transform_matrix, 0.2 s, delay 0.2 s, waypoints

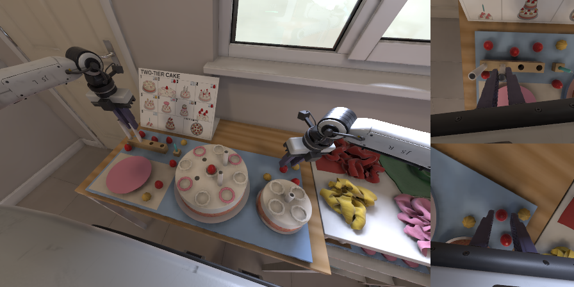R 531 -176 72, 20 7 -98, 33 -94 0, 36. L 495 475 153, 13 3 -99, 17 -99 0, 16. Base. Camera 146 20 553, 64 17 -75, 26 -97 0
right matrix: 0.921 0.335 0.198 0.531 0.328 -0.942 0.068 -0.176 0.209 0.002 -0.978 0.072; gripper: 0.036
left matrix: 0.977 0.171 0.129 0.495 0.169 -0.985 0.027 0.475 0.132 -0.005 -0.991 0.153; gripper: 0.016
base: 0.000 0.000 0.000

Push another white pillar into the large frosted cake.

right matrix: 0.921 0.339 0.194 0.531 0.331 -0.941 0.074 -0.176 0.207 -0.004 -0.978 0.072
left matrix: 0.977 0.162 0.140 0.495 0.161 -0.987 0.020 0.474 0.141 0.003 -0.990 0.164; gripper: 0.000
base: 0.000 0.000 -0.001
